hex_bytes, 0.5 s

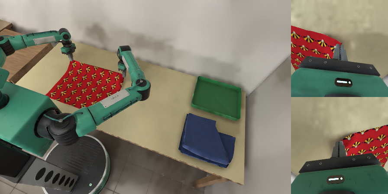R -129 940 811, -7 98 -19, -33 -21 -92, 2. L -571 941 971, -6 98 -18, 33 20 92, 2. Base. Camera 1006, 3 84 55, 100 -4 0

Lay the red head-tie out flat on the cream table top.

8015E095871E7FB7EDFFF80CA1A95C8E57F8806FFA800800800
